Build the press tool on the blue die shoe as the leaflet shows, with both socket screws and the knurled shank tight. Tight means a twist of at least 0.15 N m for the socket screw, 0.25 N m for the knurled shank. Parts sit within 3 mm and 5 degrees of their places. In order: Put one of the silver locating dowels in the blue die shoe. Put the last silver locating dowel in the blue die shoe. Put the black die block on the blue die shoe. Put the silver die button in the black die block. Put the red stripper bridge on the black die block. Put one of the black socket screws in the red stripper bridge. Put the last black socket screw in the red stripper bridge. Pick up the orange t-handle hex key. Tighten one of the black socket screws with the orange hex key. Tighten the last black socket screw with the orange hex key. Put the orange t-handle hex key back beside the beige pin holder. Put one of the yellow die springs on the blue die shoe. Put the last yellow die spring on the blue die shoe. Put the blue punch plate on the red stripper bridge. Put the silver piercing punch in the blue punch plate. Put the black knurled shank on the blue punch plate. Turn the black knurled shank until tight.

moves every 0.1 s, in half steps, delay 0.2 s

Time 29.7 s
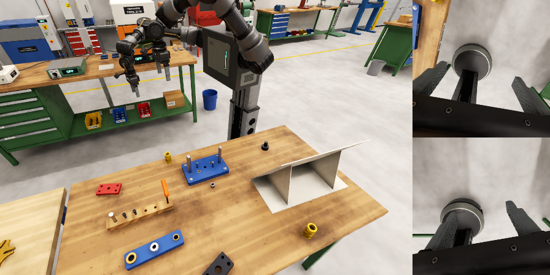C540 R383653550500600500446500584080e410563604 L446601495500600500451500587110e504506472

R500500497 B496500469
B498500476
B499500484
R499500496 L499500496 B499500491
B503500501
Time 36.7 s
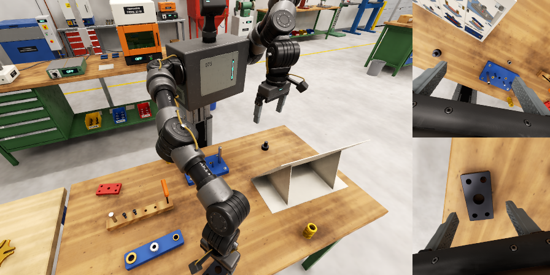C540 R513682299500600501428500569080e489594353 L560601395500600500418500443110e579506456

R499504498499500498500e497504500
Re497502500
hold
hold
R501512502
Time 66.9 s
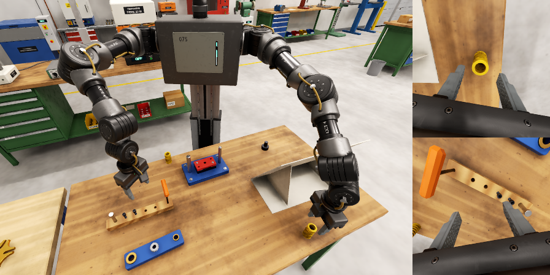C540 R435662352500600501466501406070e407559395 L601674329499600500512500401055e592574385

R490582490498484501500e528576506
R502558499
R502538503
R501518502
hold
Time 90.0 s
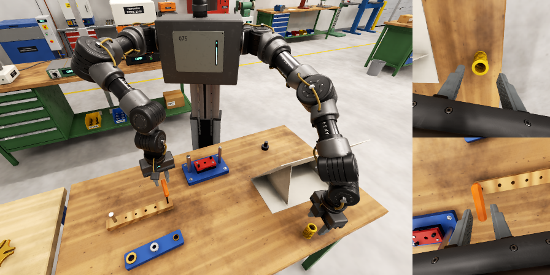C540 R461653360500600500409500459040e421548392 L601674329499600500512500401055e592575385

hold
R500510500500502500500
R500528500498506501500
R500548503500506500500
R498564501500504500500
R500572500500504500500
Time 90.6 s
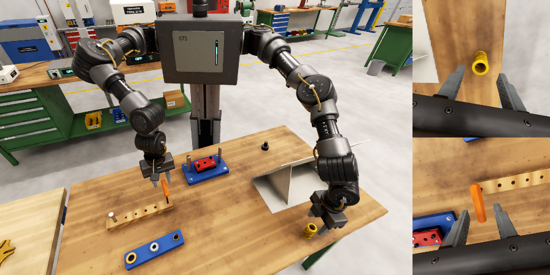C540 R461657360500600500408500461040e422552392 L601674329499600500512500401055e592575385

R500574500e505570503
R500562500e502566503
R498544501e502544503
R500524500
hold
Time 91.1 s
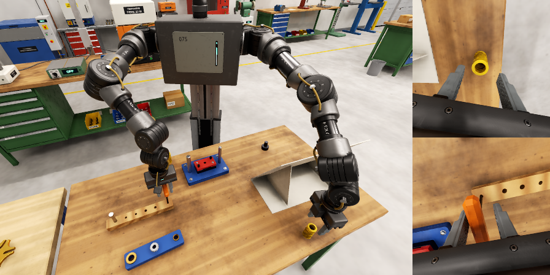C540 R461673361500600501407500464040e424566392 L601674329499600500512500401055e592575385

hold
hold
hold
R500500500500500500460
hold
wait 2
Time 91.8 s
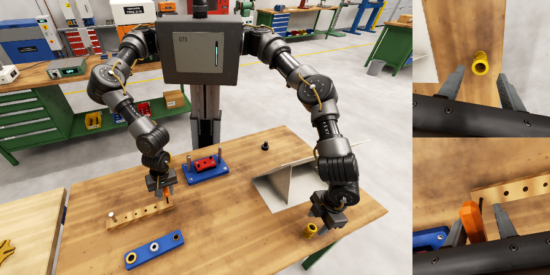C540 R461675360500600500407500463040e424567392 L601674329499600500512500401055e592575385

hold
hold
R498496501
R498482501
R500466500
R501458502500498500500
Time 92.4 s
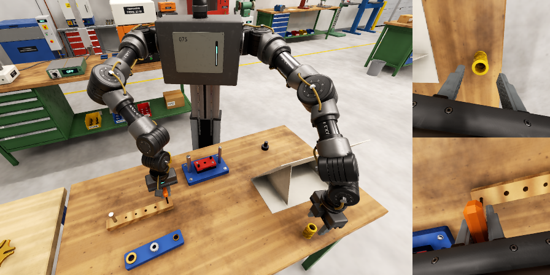C540 R461675361500600500407500463017e423566392 L601674329499600500512500401055e592575385

R504458505500492500500
R513456520500468500500
R526454536500440500500
R539462553500414500500
R547474562500398500500
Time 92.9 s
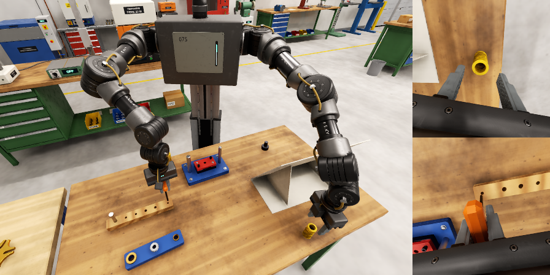C540 R462665363500600500413500450017e422557392 L601674329499600500512500401055e592575385

R552484569500390500500e532470498
R551488567501390502500e534480498
R551492567501388502500e540480499
R551492567502386499500e550472502
R551488567502388499500e550474502
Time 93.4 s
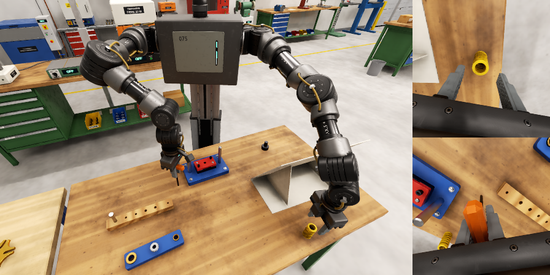C540 R474659379500600499485499401017e430549391 L601674329499600500512500401055e592575385

R550490570501388502500e544492501
R552490569500388500500e533512500
R549492566500392500500e540510502
R542492556500404500500e544500504
R536496548501420502500e535512503
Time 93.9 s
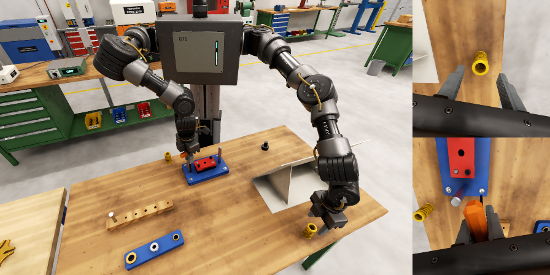C540 R487657396500600500574500432017e441548392 L601674329499600500512500401055e592575385

R525504531500448500500
R514510517500472500500
hold
hold
R498500501
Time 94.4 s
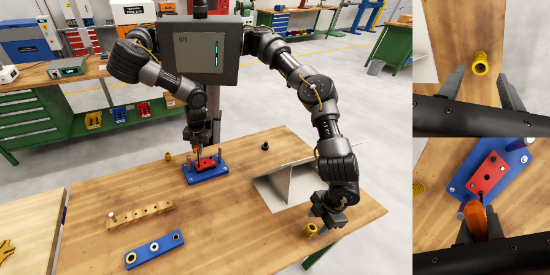C540 R493657404500600500597500477017e447550392 L601674329499600500512500401055e592575385

R500500503500500500500
hold
hold
R499506498
R499514498
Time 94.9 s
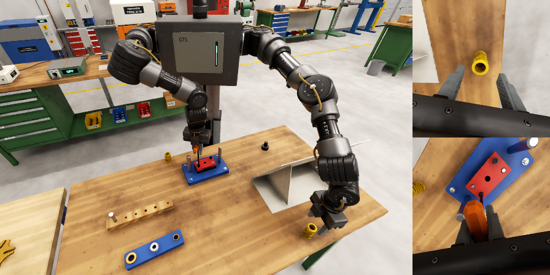C540 R493658405500600500597500477017e447550392 L601674329499600500512500401055e592575385

R497516500
R500514500
R500510500500500500500
hold
hold
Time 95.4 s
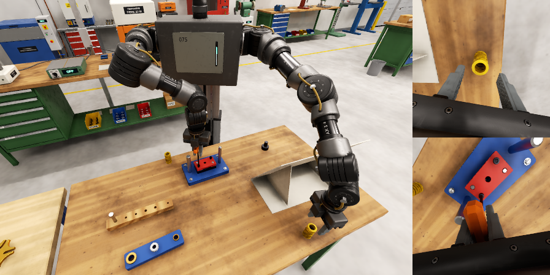C540 R493660405500600500597500477017e447553392 L601674329499600500512500401055e592575385

hold
R500504500500522500500
R500504500500550500500
R500504500500582500500
R500504500500604500500
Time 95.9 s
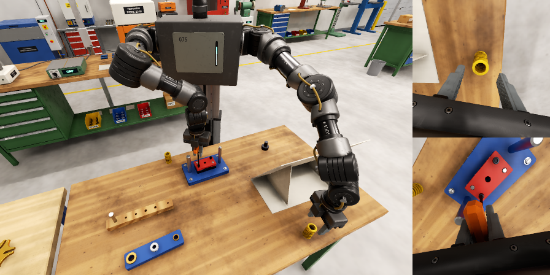C540 R493660405500600500595500468017e447553392 L601674329499600500512500401055e592575385

R497504500499616498500
R497504500499620498500
R499504498499622498500
R499504498500622500500
R499504498500620500500e490522500
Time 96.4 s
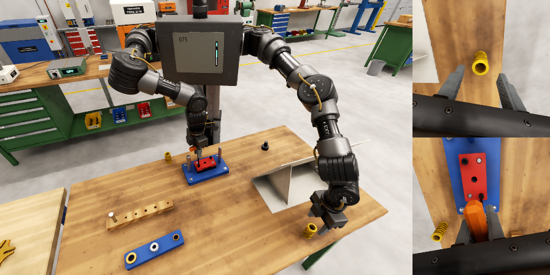C540 R493661405500600500533500405017e442560392 L601674329499600500512500401055e592575385

R499504498500620500500
R499504498500622500500
R499504498498622501500
R499504498498620501500e500504500
R499502498498620501500
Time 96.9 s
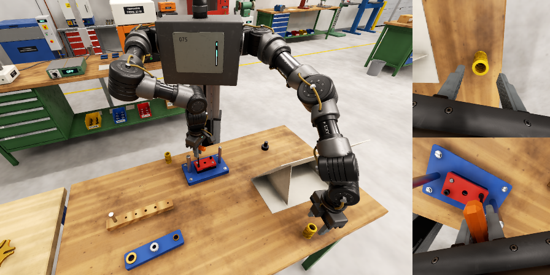C540 R493661405500600501435501424017e440566392 L601674329499600500512500401055e592575385

R499502498498620501500e500500500
R499502498498622501500e503498500
R499502498500622500500e500498500
R499502498498620501500e500504500
R499502498498620501500e503500500
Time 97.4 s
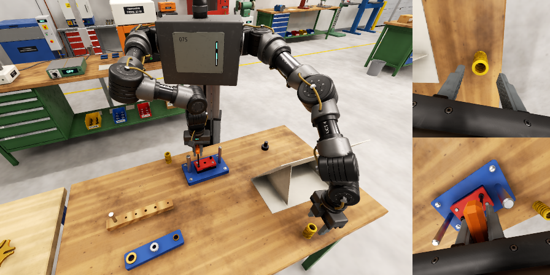C540 R493661405500600500401500517017e440566392 L601674329499600500512500401055e592575385

R499502498498620501500e500502500
R499502498500618500500e503498500
R499502498500618500500e503498500
R497502500500620500500
R497502500498620501500e503502500
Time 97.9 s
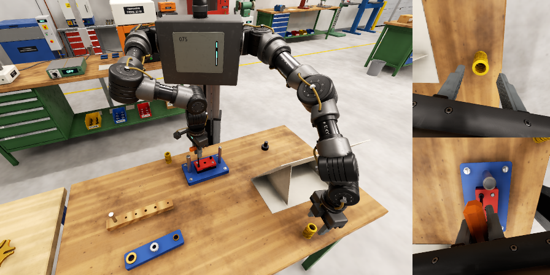C540 R493661405500600500464500593017e440566392 L601674329499600500512500401055e592575385

R497502500500620500500e504492499
R499502498501616502500
R499502498501596502500
R497502500500570500500
R498502501500538500500
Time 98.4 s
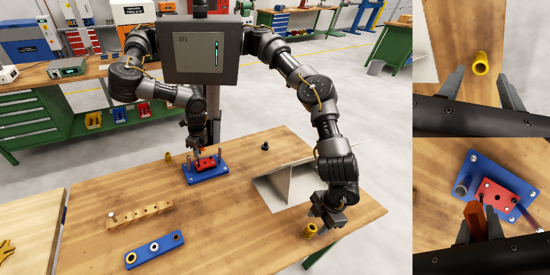C540 R493661405500600500561500580017e440567392 L601674329499600500512500401055e592575385

hold
hold
R498502501500500500500
hold
hold
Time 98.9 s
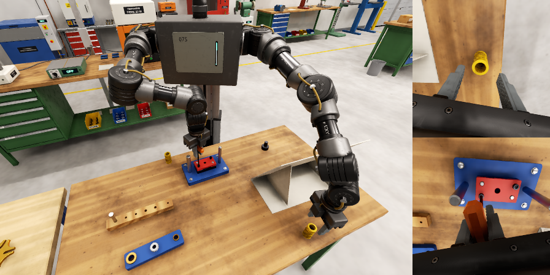C540 R493661405500600500578500563017e439568392 L601674329499600500512500401055e592575385

R500496500
R500490500
R500486500e506478498
R498486501498494501500e510466497
R498490501498464501500e513460497
R501494502500430500500e514468499
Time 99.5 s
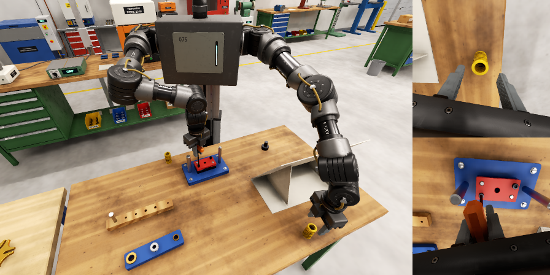C540 R493659404500600500578500563017e440565392 L601674329499600500512500401055e592575385

R500498500500402500500
R500500500500388500500e503490500
R498500501500382500500
R498500501500382500500
R500500500500380500500e513474500
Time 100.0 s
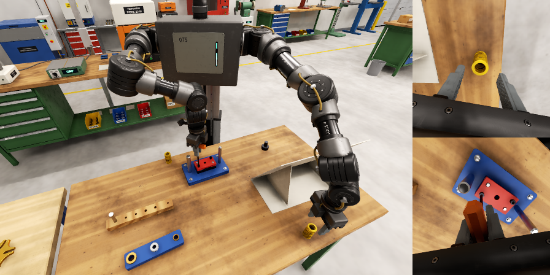C540 R493658405500600500518500598017e442559392 L601674329499600500512500401055e592575385

R500500500500378500500
R500498500500378500500
R500498500500380500500
R500498500500380500500
R500500500500380500500
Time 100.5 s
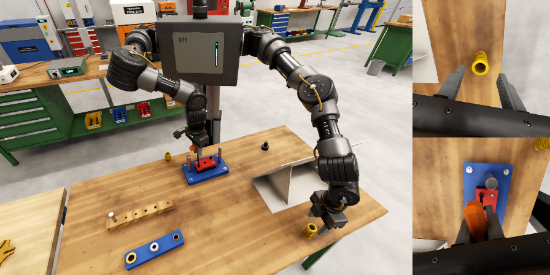C540 R493658405500600500424500565017e445554392 L601674329499600500512500401055e592575385

R498500501500380500500e500502500
R500500500500380500500
R500500500499380498500
R500498500499378498500e497502500
R498498501500378500500
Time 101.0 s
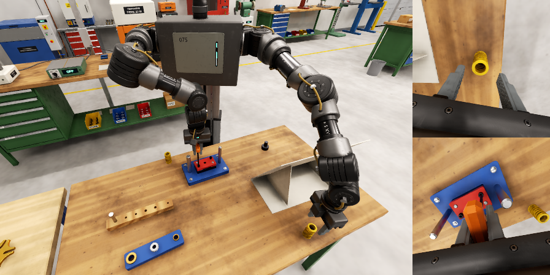C540 R493658404500600500406500467017e446552392 L601674329499600500512500401055e592575385

R498500501500378500500e497506500
R500500500500380500500e503500500
R500500500500380500500
R500498500500378500500e500502500
R500500500500378500500
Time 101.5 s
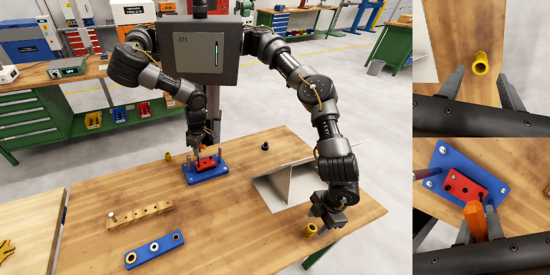C540 R493658405500600500482500402017e446552392 L601674329499600500512500401055e592575385

R498500501500378500500e497506500
R500498500500382500500e497504500
R500498500500392500500
R500500500500406500500
R500506500500440500500
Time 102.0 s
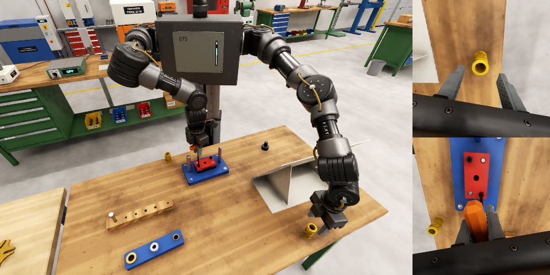C540 R493658405500600500575500434017e446552392 L601674329499600500512500401055e592575385

R498512501
R498516501
R500514500500506500500e493528498
R500510500500534500500e485536497
R500504500500568500500e478536497
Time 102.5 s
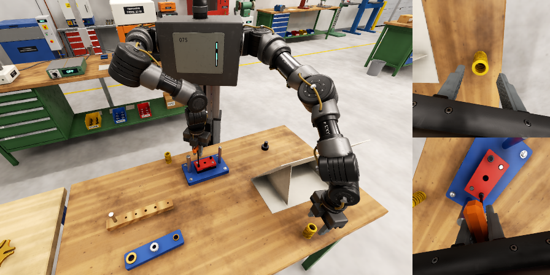C540 R493661405500600500593500463017e446554392 L601674329499600500512500401055e592575385

R498504501499598498500
R499504498500614500500
R499504498502622499500
R499504498500622500500e487524500
R500504500500622500500e496516501
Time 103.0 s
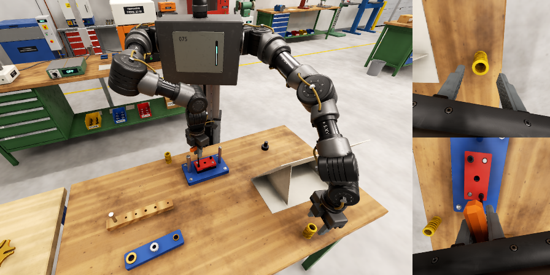C540 R493661405500600500547500412017e442562392 L601674329499600500512500401055e592575385

R500504500500622500500
R500504500500622500500
R500504500500624500500e491526502
R499504498500622500500e497504500
R499504498498624501500e503500500
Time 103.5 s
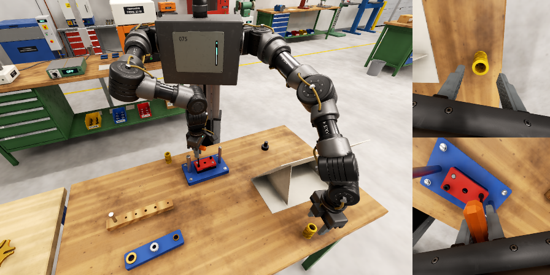C540 R493661405500600501447500415017e440566392 L601674329499600500512500401055e592575386

R500504500498624501500
R500504500498622501500e503500500
R499504498500622500500e502496499
R499504498500622500500e500502500
R499504498498624501500e503500500
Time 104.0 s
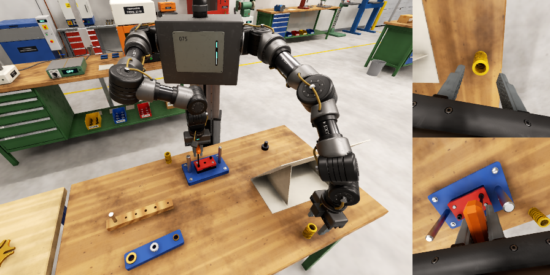C540 R493661405500600500400500503017e440566392 L601674329499600500512500401055e592575385

R499504498498622501500e503500500
R499504498498622501500e500504500
R499504498500624500500e500502500
R499504498500624500500
R497504500500622500500e503498500
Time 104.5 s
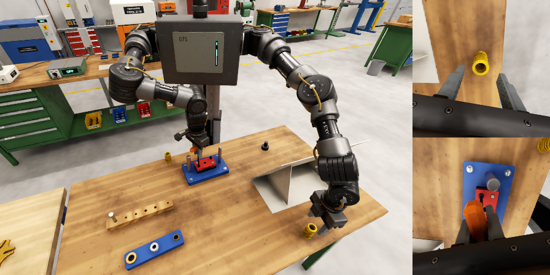C540 R493661405500600500452500588017e440566392 L601674329499600500512500401055e592575385

R497504500500624500500e506496501
R497504500500620500500
R499504498501610502500
R499504498501594502500
R497502500500560500500
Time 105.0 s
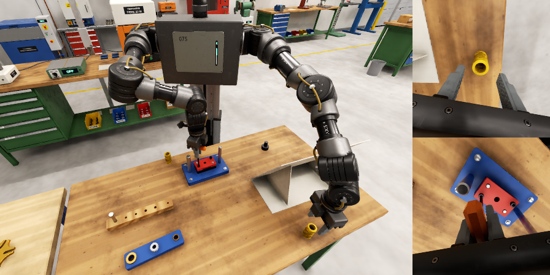C540 R493661405501600500551500586017e439568392 L601674329499600500512500401055e592575385

R498502501500526500500
Re504494499
hold
hold
hold
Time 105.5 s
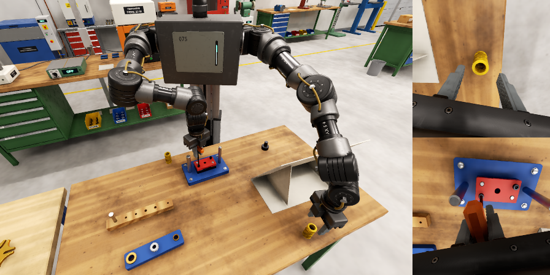C540 R493661405500600500578500563017e439568392 L601674329499600500512500401055e592575385

R498498501
R498492501e503480498
R498486501e508468497
R498484501498494501500e509470498
R500490500498466501500e510478500
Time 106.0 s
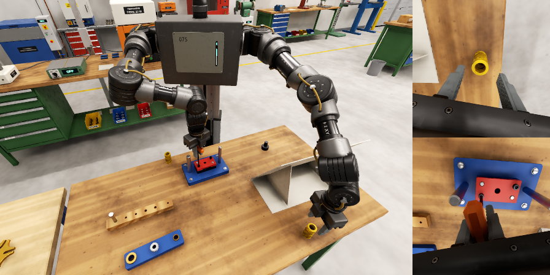C540 R493660404501600500578499563017e439565392 L601674329499600500512500401055e592575385

R500496500500432500500e507480499
R500500500500404500500
R500500500500388500500
R500498500500382500500
R500498500500378500500
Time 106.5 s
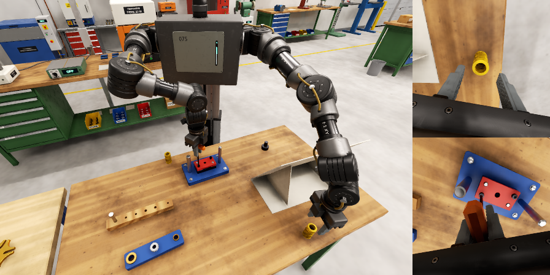C540 R493659404500600500538500593017e442560392 L601674329499600500512500401055e592575385

R498498501500380500500
R500500503500380500500
R500500500500380500500
R500500500500380500500e514476502
R500500500500378500500
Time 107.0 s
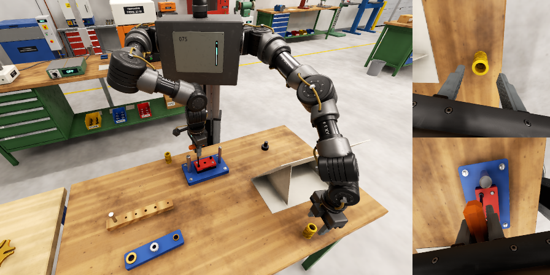C540 R493659405500600500439500579017e444556392 L601674329499600500512500401055e592575385

R500498500500380500500
R498498501500380500500e500498500
R499498498499378498500e492508499
R497500500500380500500
R500500500500378500500e500504500
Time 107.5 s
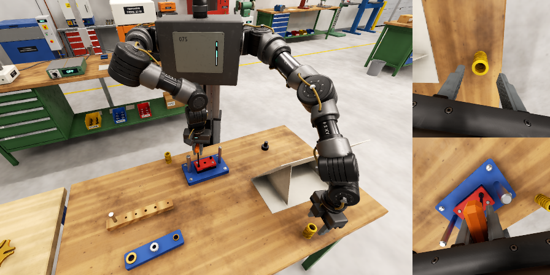C540 R493659405500600500401500487017e445553392 L601674329499600500512500401055e592575385

R501500502500380500500
R501500502500380500500e493504498
R500500500500380500500
R500500500500378500500e503494500
R499498498500378500500e497502500
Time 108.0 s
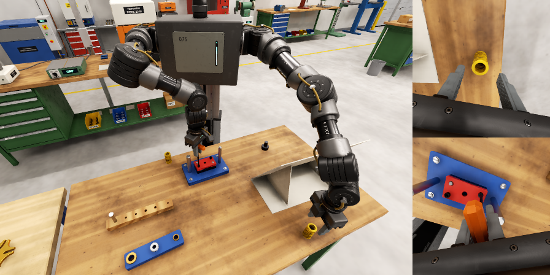C540 R493659405500600500461500408017e446553392 L601674329499600500512500401055e592575386

R498498501500380500500
R498500501500380500500e500496500
R500500500500382500500e500502500
R500500500500390500500
R500500500500406500500
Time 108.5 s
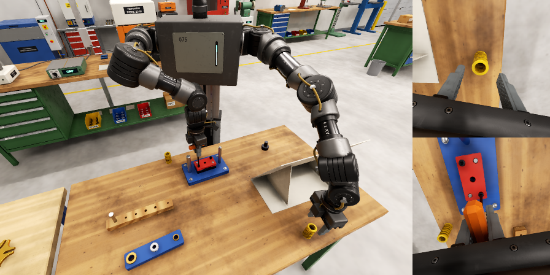C540 R493659405500600500561500421017e446552392 L601674329499600500512500401055e592575385

R500504500500444500500
R498510501500478500500
R498514501
R500514500500504500500
R500510500500534500500
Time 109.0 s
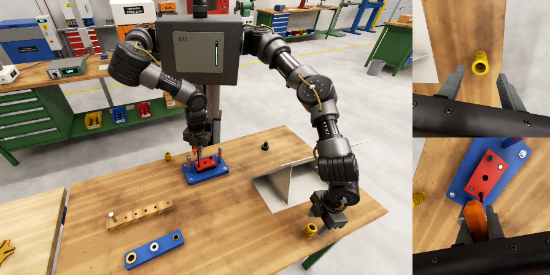C540 R493660405500600500593500463017e447552392 L601674329499600500512500401055e592575385

R500504500500570500500
R500504500500598500500
R500504500500614500500
R500504500500622500500
R500504500500622500500
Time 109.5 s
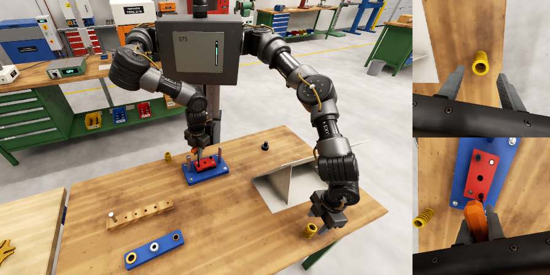C540 R493661405500600500564500423017e445557392 L601674329499600500512500401055e592575385

R499504498499622498500
R499504498499624498500
R499504498499624498500e490518500
R499504498500622500500
R499504498500624500500
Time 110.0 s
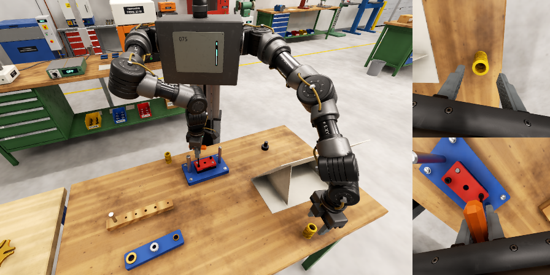C540 R493661405500600500466500406017e441564392 L601674329499600500512500401055e592575385

R499504498500624500500e491524502
R499504498500622500500e501510502
R499504498498622501500e503500500
R500504500498622501500
R499504498498624501500e504494499
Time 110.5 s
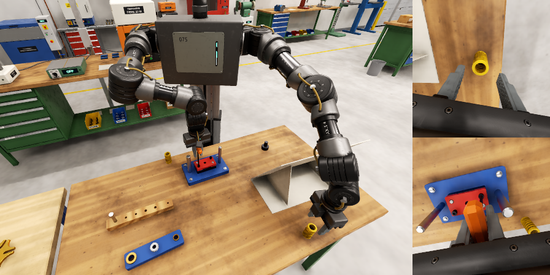C540 R493661405500600501402500482017e440566392 L601674329499600500512500401055e592575385

R499504498500622500500
R499504498500622500500e498508501
R499504498498624501500e503500500
R499504498500624500500e503498500
R499504498498624501500e503504500
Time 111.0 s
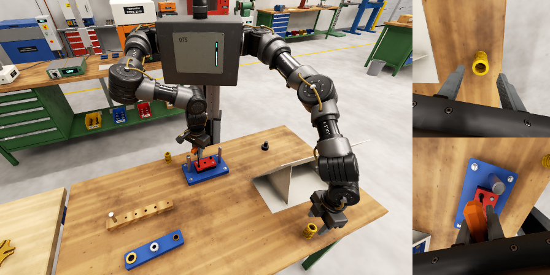C540 R493661405500600500435500576017e440567392 L601674329499600500512500401055e592575386

R499504498500624500500e503498500
R499504498500622500500
R497504500500620500500e498510501
R497504500500612500500e498512501
R497502500500594500500
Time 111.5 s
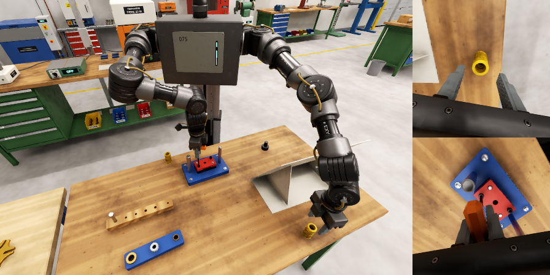C540 R493661405500600500534500594017e439567392 L601674329499600500512500401055e592575386

R500502500500560500500
hold
hold
hold
R498496501
